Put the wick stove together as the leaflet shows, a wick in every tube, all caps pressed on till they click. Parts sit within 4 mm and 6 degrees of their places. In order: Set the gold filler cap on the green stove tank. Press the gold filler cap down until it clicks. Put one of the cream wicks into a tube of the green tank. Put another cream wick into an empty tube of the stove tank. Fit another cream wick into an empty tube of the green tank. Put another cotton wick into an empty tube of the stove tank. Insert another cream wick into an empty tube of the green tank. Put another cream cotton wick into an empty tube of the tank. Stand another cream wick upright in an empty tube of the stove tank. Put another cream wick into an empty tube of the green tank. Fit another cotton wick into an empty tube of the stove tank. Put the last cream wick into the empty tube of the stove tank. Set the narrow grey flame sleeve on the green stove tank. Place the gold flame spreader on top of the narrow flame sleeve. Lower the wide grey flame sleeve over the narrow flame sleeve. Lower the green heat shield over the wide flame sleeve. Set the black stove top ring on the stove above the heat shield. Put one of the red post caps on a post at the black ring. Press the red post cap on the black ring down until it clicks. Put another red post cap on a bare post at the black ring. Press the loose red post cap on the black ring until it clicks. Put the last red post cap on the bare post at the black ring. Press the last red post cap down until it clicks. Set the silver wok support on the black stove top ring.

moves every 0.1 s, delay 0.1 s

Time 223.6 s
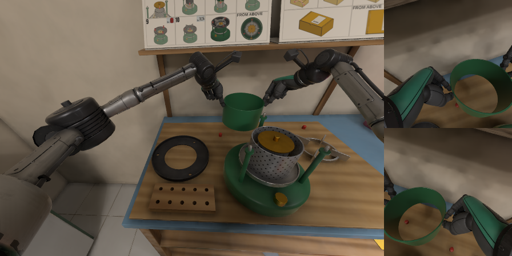C537 R567566380460592503509501600000t515537624i516557626m506544574r490540566l480535560e582547273 L524565383541591499501499400000t515463625i516444626m506457574r490460566l481466561e434541313 E517529

R462470483500499500500 L469470481
R469469469 L475468467501501500500
R473471461 L479469460
R476471458 L483471457
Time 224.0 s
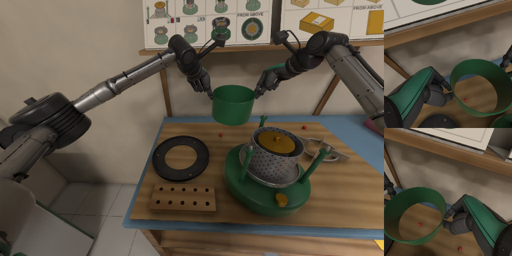C537 R556555371461592504509500600000t515537624i516557626m506544574r490540566l480535560e587550270 L512554373540591500501500400000t515463625i516444626m506457574r490460566l481466561e421538310 E517529

R479472458 L485472457
R483472457 L489473456
R489472455 L495472455
R497472454e518497487 L503472453e495486497
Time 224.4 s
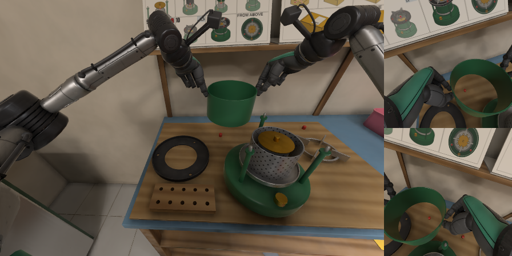C537 R551544354461592504510500600000t515537624i516557626m506544574r490540566l480535560e594553265 L507543357541591500501500400000t515463625i516443626m506457574r490460566l481466561e413535306 E517529

R504472455 L510472454e502484500
R513474457 L519474456e512483504
R521476460 L527477458
R528478463 L534479462
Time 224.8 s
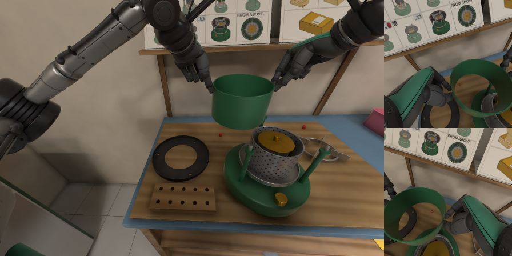C537 R556534338461592504510500600000t515537624i516557626m506544574r490540566l480535560e602551259 L512533340541591500501500400000t515463625i516443626m506457574r490460566l481466561e417528307 E517529

R533483465 L538483464
R535490466 L541489465
R535499468 L541499466
R528513473 L534514472e527496505
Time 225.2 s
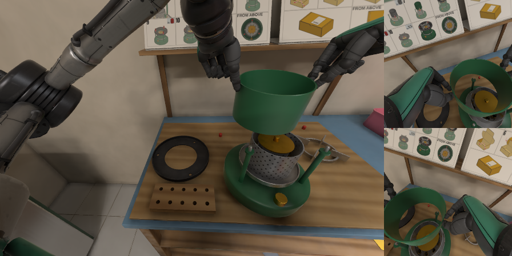C537 R570530325460592504510500600000t515537624i516557626m506544574r490540566l480535560e609552249 L527529327540592500501500400000t515463625i516443626m506457574r490460566l481466561e431523311 E517529

R519525481 L525525480
R508527490 L514526490
R501520496 L506520495
R497511499 L502511498
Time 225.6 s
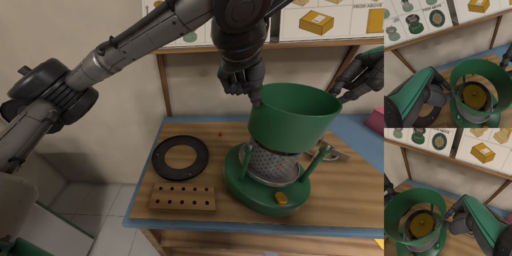C537 R577539319460592503510500600000t515537624i516557626m506544574r490540566l480535560e613558240 L533538322540592500501500400000t515463625i516443626m506457574r490460566l481466561e435525312 E517529

R496505499 L502505498
hold
R497500499 L503500499
hold
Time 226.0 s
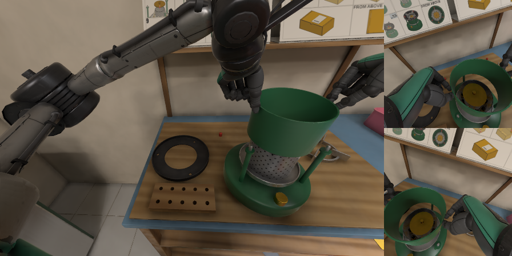C537 R577541319460592503509501600000t515537624i516557626m506544574r490540566l480535560e613559240 L533539322540592500501500400000t515463625i516443626m506457574r490460566l481466561e434525312 E517529

hold
hold
R496501497 L501501496
R496505495 L501505494
R496515496 L501515495
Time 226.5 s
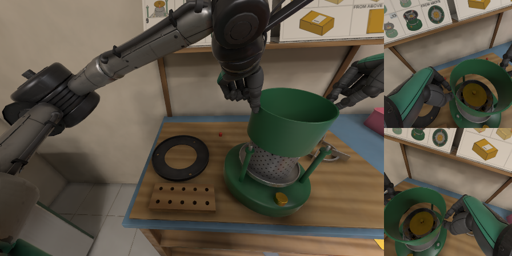C537 R576541319460592503509501600000t515537624i516557626m506544574r490540566l480535560e613560239 L533540321540592500500500400000t515463625i516443626m506457574r490460566l481466561e434526312 E517529

R496525498 L502525498
R497534499 L502534499
R497538500 L502537499e494515500
R496536500 L502535498
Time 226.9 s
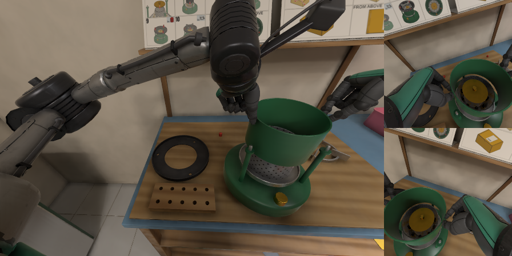C537 R576552318460592503509501600000t515537624i516557626m506544574r490540566l480535560e614566232 L532551321540592500501500400000t515463625i516443626m506457574r490460566l481466561e432532312 E517529

R496529499 L502529498
R496519498 L502519498
L502508499
R497502500
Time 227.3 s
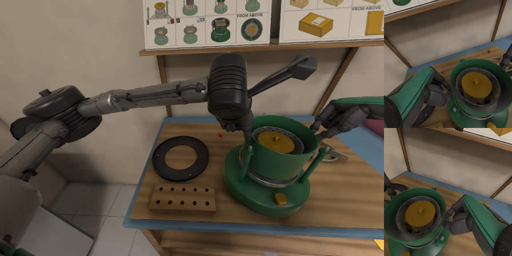C537 R576563318460592503509501600000t515537624i516557626m506544574r490540566l480535560e614570227 L532561321540592500501500400000t515463625i516443626m506457574r490460566l481466561e431536312 E517529

hold
L502499499
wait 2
R497501500 L502500500
R497502501 L502502500
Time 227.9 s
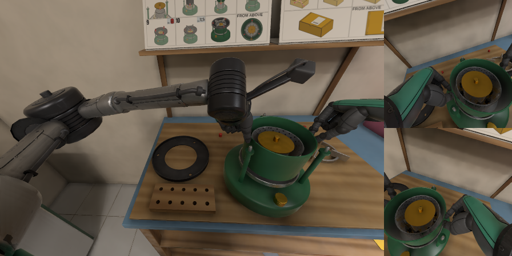C537 R576563318460592503509501600000t515537624i516557626m506544574r490540566l480535560e614570227 L532562321540592500500500400000t515463625i516443626m506457574r490460566l481466561e431536312 E517529

R497505500 L502504500
R497506500 L502506499
R497508499 L502507499
R497508500 L502507499
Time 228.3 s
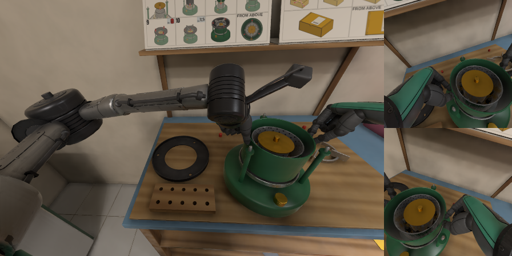C537 R576565319460592503509501600000t515537624i516557626m506544574r490540566l480535560e613571226 L533564321540592500500500400000t515463625i516443626m506457574r490460566l481466561e431537312 E517529

R497508501498499501500 L503507501498500500500
R497507502496499502500 L503505502497500501500
R497505502 L503503502497501500500
R497502501 L503501500498501500500
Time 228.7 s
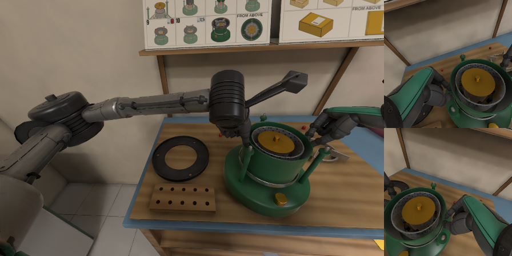C537 R576568319459591500509504599000t515537624i516557626m506544574r490540566l480535560e613571227 L533567322539592497501497400000t515463625i516443626m506457574r490460566l481466561e431538312 E517529

hold
L502499499
hold
hold
R501500500 L498499500
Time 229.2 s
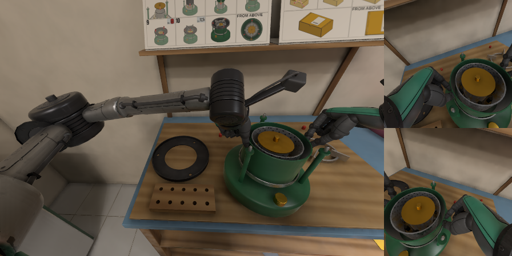C537 R577569319459591500509504600000t515537624i516557626m506544574r490540566l480535560e613571227 L533567322539592496501496400000t515463625i516443626m506457574r490460566l481466561e431539312 E517529

R504499500 L496498500
R505494500 L496494500
R503486500 L497487500
R501478500 L499479500
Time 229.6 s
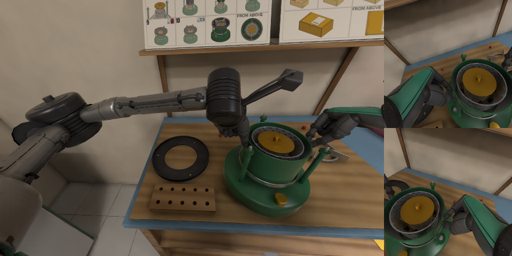C537 R578567319459591500508504600000t515537624i516556626m506544574r490540566l480535560e613570228 L532566322539592496500496400000t515463625i516445626m506457574r490460566l481466561e430538312 E517529

R500474500 L500474500e503484500
R500475500 L500475499e503484500
R500480500 L500480500e502489500
R499489500 L500489500
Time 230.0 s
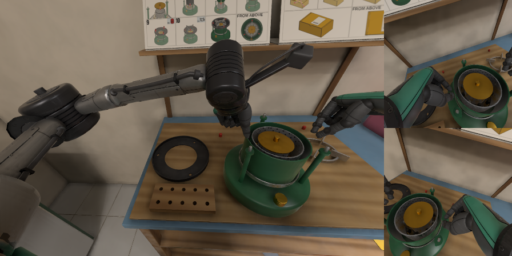C537 R578558320459591500509504600000t515537624i516556626m506544574r490540566l480535560e613567232 L531556322539592496500496400000t515463625i516445626m506457574r490460566l481466561e431533312 E517529

hold
L499499500
hold
hold
R495493500500501500500t500495500i499505499l499503500 L496496503t500505500i499494500l499497500
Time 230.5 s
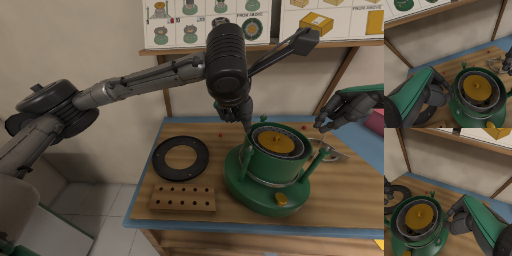C537 R578556319459591500508504600000t515537624i516556626m506544574r490540566l480535560e613566233 L531554322539592496500496400000t515463625i516445626m506457574r490460566l481466561e431532312 E517529

R488488500t500490500i499511499 L491494507500501500500t500510500i499489500
R471490501500504499500t500485500i499515500 L479502515501505500500t500515500i499485500
R456497502499507499500l500501500 L468514523501508500500l500499500
R444502503499510498500l500501500 L460523528501511501500l500499500
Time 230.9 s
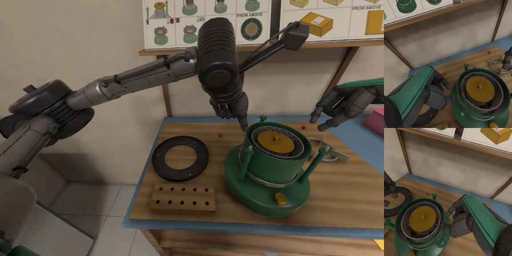C537 R570553320459591501512504599015t515526624i515568625m506544574r490540566l479537560e611565238 L526554326539592495496496400015t515474625i515433626m506456574r490460566l479463561e421535310 E517529

R442503503500511498500l500501500 L459525530501512501500i500497500
R442504503500512498500l500501500 L459526529501513501500l500499500
R444505503500512498500 L460526529501514501500
R443506502500513498500e474494536 L460526529501514501500l500499499e464506474
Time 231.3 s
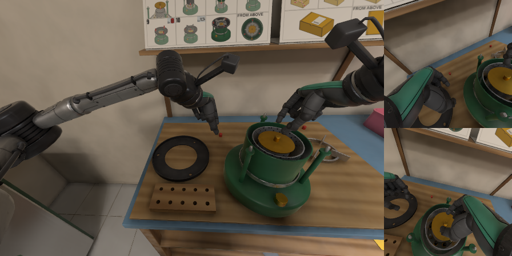C537 R548554321462592507528504596021t515522624i515571626m506544574r490540566l479538560e604565250 L510564338536593490479497402021t515478624i515428626m506456574r490460566l479462560e403542301 E517529

R443509502499513498500e477484534 L460526530502515501500
R445514502499514498500e481474531 L460526530502515501500
R448520503499514498500e481469529 L460527530502515501500
R452528502500514498500e478474526 L461527529502515501500
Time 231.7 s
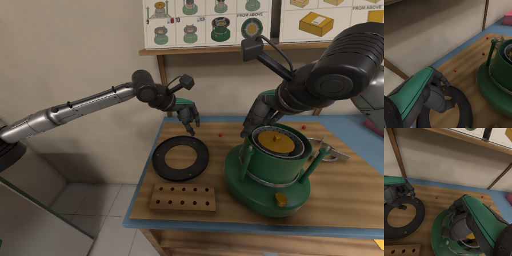C537 R526559322468594513545503589021t515522624i515571626m506544574r490540566l479539560e596556263 L494575349532593484460499408022t515478624i515428626m506456574r490460566l479461560e393543292 E517529

R457535502500514498500e475481524 L461527529502515501500
R464542501500513498500e474491519 L461527529502515501500
R471548501499513498500e473505515 L461527529502515502500
R478551500499512499500e474516510 L461526529502514502500
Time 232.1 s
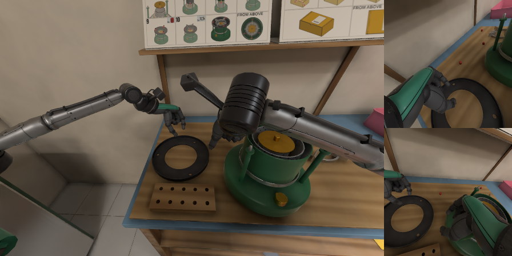C537 R510573323474595519561501579021t515522624i515571626m506544574r490540566l479539560e585552271 L478586361528594480442500419022t515478625i515428626m506456574r490460566l479461560e392546290 E517529

R484554500500511499500e479515507 L462528528501513502500
R490553500500510499500e485509504 L464527527501511501500
R494548500500508498500e488509502 L467525524501509501500
R497537499500505499500e492512499 L478522516501506501500
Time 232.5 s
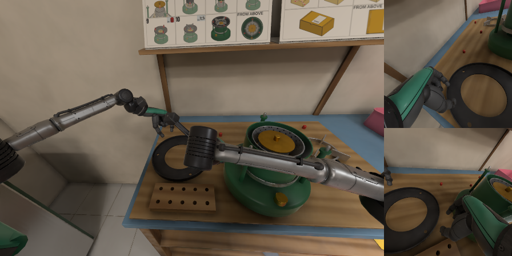C537 R504594323479595522572500569021t515522624i515571626m506544574r490540566l479539560e578557273 L463597372523595477429500430022t515478625i515428626m506456574r490460566l479461560e396549293 E517529

R499526499e497511498 L489518508
R500513499 L497510502
R501505499 L499505500
hold
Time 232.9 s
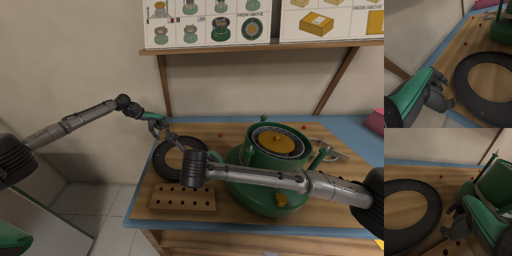C537 R503604323480595523574500567021t515522624i515571626m506544574r490540566l479539560e577560273 L458603375521595476426500432022t515478625i515428626m506456574r490460566l479461560e397551294 E517529

R500500500
hold
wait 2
Ll502504499
hold
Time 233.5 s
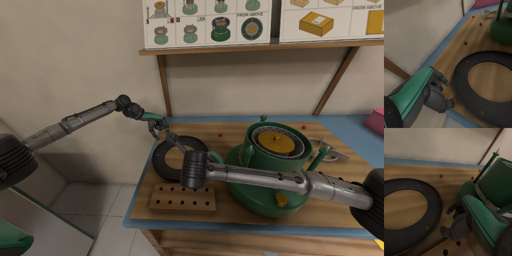C537 R503604323480595523574500567021t515522624i515571626m506544574r490540566l479539560e577560273 L458603375521595477427500432022t515478625i515428626m506456574r490460566l479461560e397551294 E517529

Ll502503500
Ll501502501
Ll501501501
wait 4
Rl502497499
hold
Rl502497500
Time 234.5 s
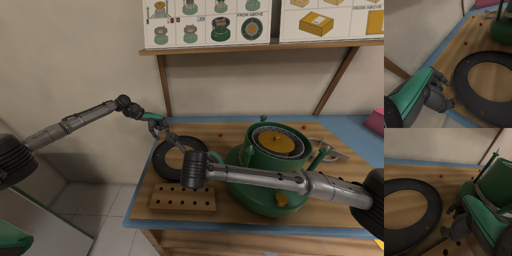C537 R503604323480595523574500567021t515522624i515571626m506544574r490540566l480537560e577560273 L458603375521595477427500432022t515478625i515428626m506456574r490460566l481466560e397551294 E517529

Rl501498501
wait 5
R500507501 L501507501
R500514503 L501514501
R499517503 L502517499
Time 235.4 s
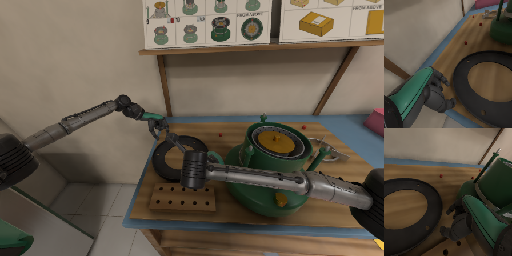C537 R503606324480595523574500567021t515522624i515571626m506544574r490540566l481534561e577561272 L458605375521595477427500432022t515478625i515428626m506456574r490460566l481466560e398552295 E517529

R498513503 L503513498
R495507505 L505507495
R494503506 L506503493
R494500506 L505501493
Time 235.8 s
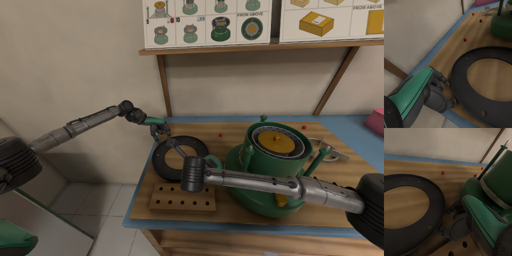C537 R502610325480595523574500567021t515522624i515571626m506544574r490540566l481534561e575563273 L460610374521595477427500432022t515478624i515428626m506456574r490460566l481466560e398554294 E517529

R496500504 L504500495
R497500503500499500500
R498498502 L504500497
R498491502 L504493497
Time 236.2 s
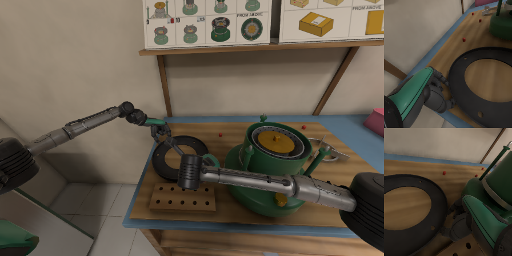C537 R501610326481596522574500567021t513522624i514572626m506544574r490540566l481534561e574563273 L460610373521595477427500432022t512478624i514428626m506457574r490460566l481466560e397553294 E517529

R499481502e502490503 L504483496500500499500
R500468503501497501500i501497499e505484504 L503468494500499499500i501501500
R503458503501495501500e509480503 L502459492500497499500
R506450504501493501500e512478502 L503451491500495500500
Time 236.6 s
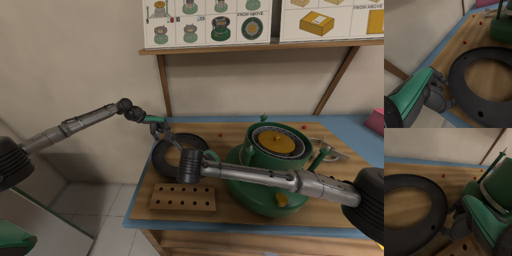C537 R502603326480596521573500568022t513522624i514573625m506544574r490540566l481534561e576558274 L460602372522595478428500430022t512478624i514428625m506457574r490460566l481466560e394550292 E517529

R509446504501492501500e515476500 L506448489499495500500
R513446503501492500500e518476498 L509447487499494499500
R516446502501492500500e520476495 L512447485499494499500
R521448500501491501500e523478491 L516449482499493500500
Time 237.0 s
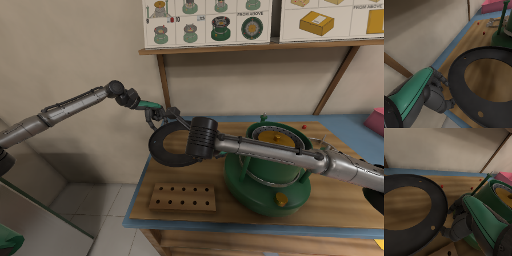C537 R507583327479596520567500574022t513521624i514573625m506544574r490540566l481534561e582548273 L461582369524595480435500424022t512478624i514428625m506457574r490460566l481466560e390544289 E517529

R525450499501490501500e527480487 L521450481499493500500
R531454497501490501500e530483483 L526455478499493500500
R535458496500490501500e532486480 L531459477500492499500
R540464494500490501500e535490474 L536465474500492499500
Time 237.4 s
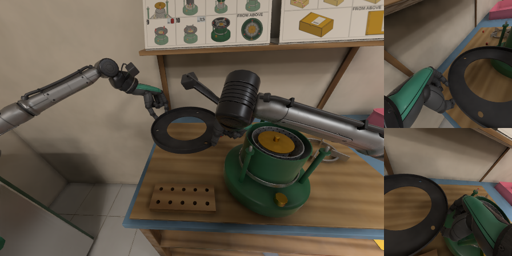C537 R519565327476596517558500581022t513521624i514573625m506544574r490540566l481534561e594542267 L468564363525595482444500417022t512479624i514428625m506457574r490460566l481466560e390539289 E517529

R544470493501490500500e536493469 L541471472500492499500
R547477491501490500500 L545476471499492499500
R549483490501490501500 L547483470499493500500
R550488490500490501500 L549488470500493500500
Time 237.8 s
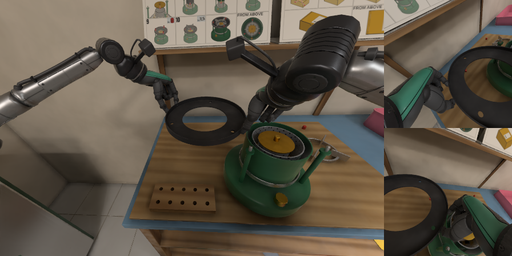C537 R537555324474596514548500588022t513521624i514573625m506544574r490540566l481534561e609541253 L483554353528595486455500411022t512479624i514428625m506457574r490460566l481466560e394537293 E517529

R551491490501490500500 L550492470500493499500
R551494489501490500500 L551495470500493499500e526492521
R550496489501491501500 L551496470500493499500
R549497488500491501500e517498454 L551497471500493499500
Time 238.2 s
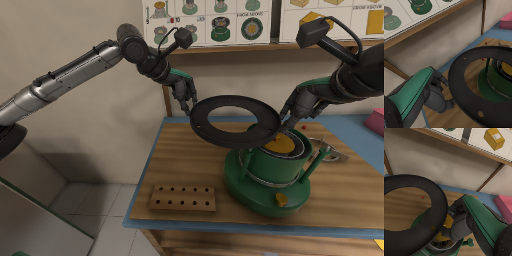C537 R558552320473596511538500593022t513521624i514573625m506544574r490540566l481534561e619542234 L501551343529595489465500406022t512479624i514428625m506457574r490460566l481466560e403534300 E517529

R548499488500492500500e514495454 L551499471500494499500
R545501488501492500500e510497458 L548502473500495500500
R540505489501493501500e506498464 L544505476500496500500
R526509492500495501500 L531508483
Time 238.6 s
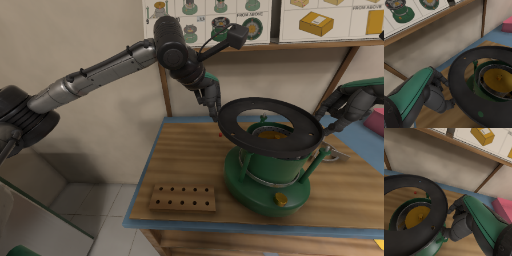C537 R578552315472596508529501596022t513521624i514573625m506544574r490540566l481534561e623541217 L519552333529595492473500404022t512479624i514428625m506457574r490460566l481466560e418532308 E517529

R512510496 L519510490500499499500
R501509498 L508508495
L505504497
hold
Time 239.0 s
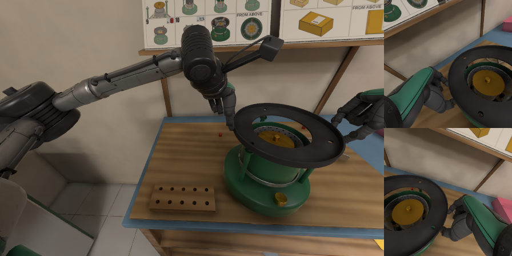C537 R585556314471596507527501596022t513521624i514573625m506544574r490540566l481534561e624541213 L525555330529595492476500403022t512479624i514428625m506457574r490460566l481466560e421532310 E517529

hold
R496500500
hold
hold
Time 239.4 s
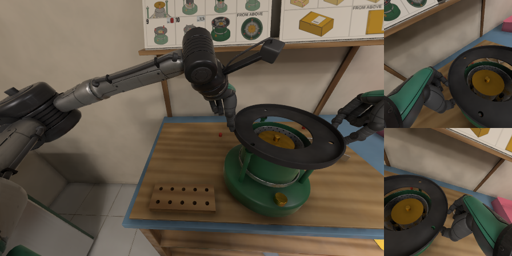C537 R585557314471596507527501596022t513521624i514573625m506544574r490540566l481534561e624541213 L525556330529595492476500403022t512479624i514428625m506457574r490460566l481466560e421533310 E517529

R495501498500499501500 L503499499499502500500
R495503497499500502500 L503500500498503501500
R495504498 L504501500
R495504499499500502500 L503502499
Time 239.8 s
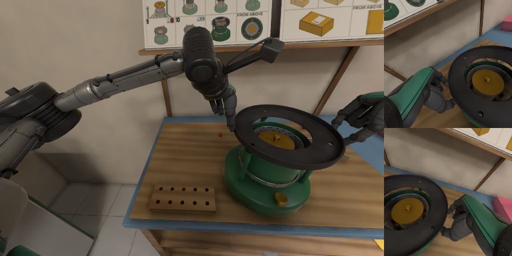C537 R585557313470595506528503596022t513521624i514573625m506544574r490540566l481534561e624541212 L525556330528595490474498403022t512479624i514428625m506457574r490460566l481466560e422533310 E517529

R495504500 L503503499
R495505500 L502504498
R495505500 L503506498
R496506499 L503506498
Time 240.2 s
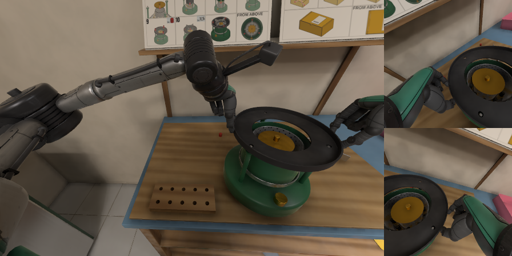C537 R585560313470595505528504596022t513521624i514573625m506544574r490540566l481534561e624542212 L525558330528596490474498403022t512479624i514428625m506457574r490460566l481466560e422534310 E517529

R496505499 L503505498
R495504500 L503503498
R495502500 L502502498
R495501500
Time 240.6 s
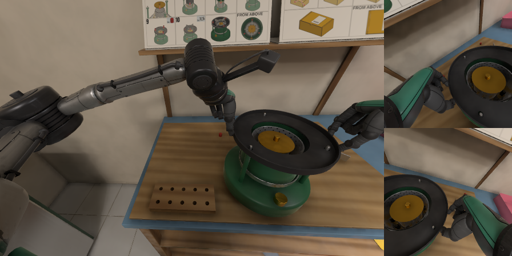C537 R585562313470595505528504596022t513521624i514573625m506544574r490540566l481534561e624542211 L525560330528596490474497403022t512479624i514428625m506457574r490460566l481466560e421535310 E517529

L503500498
hold
hold
R500501499i501499500l499504497 L499500501t502500500
R503500499 L496498502t500499500i500499500
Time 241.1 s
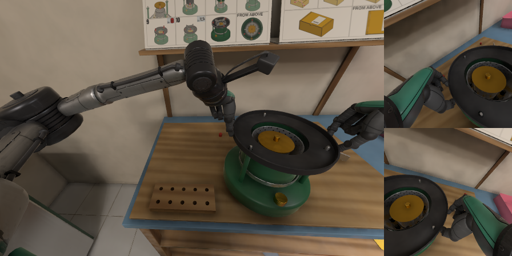C537 R585562313470595506528503596022t513521624i514573625m506544574r490540566l480534560e624542211 L525560330528596490474498403022t512479624i514428625m506457574r490460566l481466560e421535310 E517529

R504494499t503501500i502498500l499503498 L496492502t499500500
R502486500500499500500t501504500i501497500l500502501 L498484503t499500500i499500500
R500476499500497497500t501508499i501493499m500500498r500500498l500501500 L501479513501502501500t501500500l499498500
R500470498500495495500t499500500i499501500m500499500r499500500l500500501 L503480525502505503500t502500500i500501500l499497499e508489502
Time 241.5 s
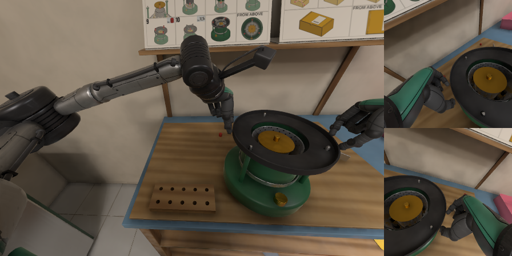C537 R586559313469595505527503596019t515523624i516570625m506544574r490540566l479539558e624541212 L524557332528595490473498404022t512478624i514427626m506457574r490460566l481466560e421533310 E517529

R501467495500491491500l500500501 L504494539502508504500t502500500i501501500e510496503
R501469491499488489500i499504501m500500501r500500501 L505511548503510504500t502500500l500498499e512503504
R504475484499487487500t500498500 L505525551504512505500l500499500e512510504
R505483478499487487500 L506530551505513505500l500499500
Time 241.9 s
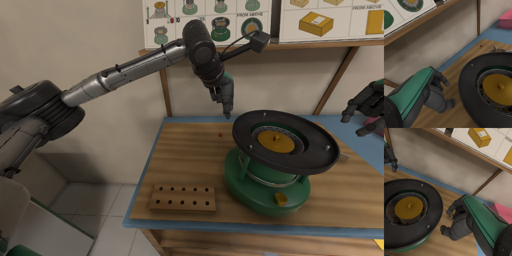C537 R587546310481598501514501599020t515523624i515572625m506543574r490540566l479539559e623539216 L526556347522597490462499407021t514478624i515428626m506457574r490460566l479463559e426533311 E517529

R507493473500488488500 L506533548505514506500l500499500
R507503473499489489500 L506537545505514506500
R506509481499492492500 L505540542506513506500l500499501
R503511490499494495500 L505544539506513505500
